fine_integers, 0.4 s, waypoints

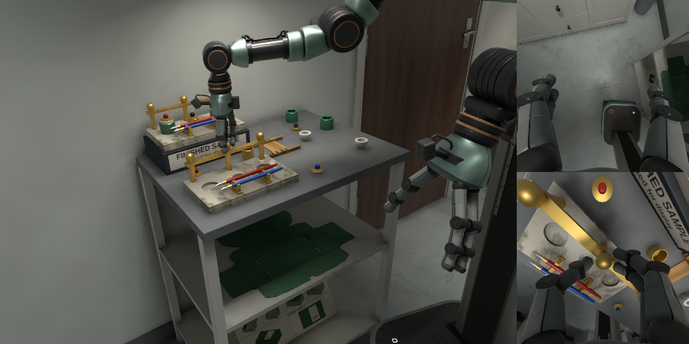R 594 -353 103, 0 1 -100, -44 -90 0, 29, tips 0 -23 146, 12 22 147, -12 23 147. L 431 241 172, 42 0 -91, 0 -100 0, 126, tips 0 75 145, 12 -74 147, -12 -74 147. Base. Camera 782 636 534, -24 -85 -46, -95 30 -6
59425,-35345,10268,-30549,7105,94,2854,0,-2317,14560,1151,2233,14687,-1151,2262,14686,43098,24063,17154,30654,-3,6746,12610,0,7514,14544,1152,-7408,14653,-1151,-7408,14653,0,0,0

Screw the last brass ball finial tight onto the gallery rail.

59232,-35424,10300,-30495,-7462,153,2889,0,-2322,14557,1151,2210,14697,-1152,2274,14680,43083,24070,17159,30650,-1,6741,12610,0,7516,14543,1151,-7410,14652,-1152,-7410,14652,-2,5,-2
